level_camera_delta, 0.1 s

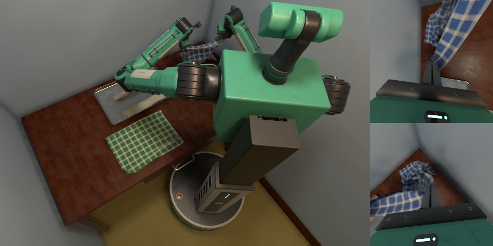R 310 902 1095, 2 91 41, 100 -3 4, 3. L 68 935 1049, 3 89 45, 40 40 -82, 2. Base. Camera 1996, 8 87 49, 100 -9 0

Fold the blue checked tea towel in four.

R508485486509504502497 L490474510507504502498 B500500500
